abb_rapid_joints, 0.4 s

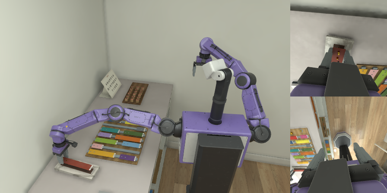R joints 146 -11 47 44 30 -132 89, 489 30 1268, 0 0 -100, 0 -100 0, 94. L joints 146 73 -103 44 74 -86 -11, -9 846 908, 1 2 -100, 97 -23 0, 39. Torso joints 729. Base. Camera -972 280 1998, 84 7 -54, 9 -100 1
T_ROB_R: MoveAbsJ [146.4,-10.9,46.7,43.8,30.4,-131.7,88.7], vmax, fine, tool0;
T_ROB_R: g_MoveTo 94.0;
T_ROB_L: MoveAbsJ [146.5,73.3,-102.6,44.1,74.0,-86.0,-11.1], vmax, fine, tool0;
T_ROB_L: g_MoveTo 39.1;
Set_torso [729.0];
Set_base [0.0,0.0,0.0];

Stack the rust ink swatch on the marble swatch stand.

T_ROB_R: MoveAbsJ [146.3,-11.0,46.7,43.7,30.4,-131.7,88.8], vmax, fine, tool0;
T_ROB_L: MoveAbsJ [146.2,75.5,-101.3,41.3,72.7,-86.7,-9.4], vmax, fine, tool0;
T_ROB_L: g_MoveTo 33.2;
